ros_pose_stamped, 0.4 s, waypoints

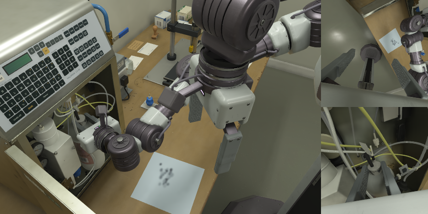R 751 -304 231, 46 -86 -21, -88 -47 -1, 33. L 513 41 465, 0 0 -100, 0 -100 0, 104. Camera 673 290 817, -21 -69 -70, -96 28 1
right_pose: {position: {x: 0.7509, y: -0.3036, z: 0.2308}, orientation: {x: 0.666, y: -0.401, z: 0.541, w: 0.321}}
right_gripper: {position: 0.0328}
left_pose: {position: {x: 0.5129, y: 0.0408, z: 0.4653}, orientation: {x: -1.000, y: 0.000, z: 0.000, w: 0.001}}
left_gripper: {position: 0.1040}

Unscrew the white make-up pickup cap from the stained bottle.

right_pose: {position: {x: 0.7525, y: -0.3010, z: 0.2203}, orientation: {x: 0.677, y: -0.379, z: 0.552, w: 0.307}}
right_gripper: {position: 0.0002}
left_pose: {position: {x: 0.5119, y: 0.0426, z: 0.4655}, orientation: {x: -1.000, y: 0.000, z: 0.000, w: 0.001}}
